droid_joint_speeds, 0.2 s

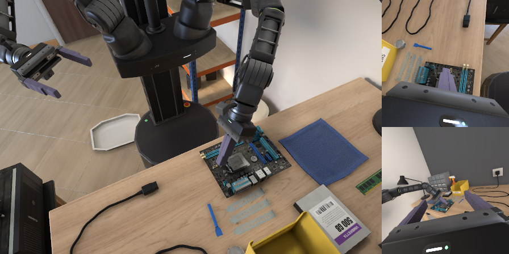R joints -29 -29 -79 127 52 64 55, 408 -355 282, 78 62 -7, 62 -78 -7, 110. L joints 16 74 59 67 115 -53 -54, 683 -61 47, 24 -47 -85, -96 0 -27, 0. Torso joints 594. Camera 981 -256 656, -58 22 -78, 42 90 -7

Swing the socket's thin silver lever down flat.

[0.00, 0.00, 0.00, 0.00, 0.00, 0.00, 0.00, 0.00, -0.33, 0.13, -0.03, -0.28, -0.03, -0.04, 0.10, 1.00, 0.000]
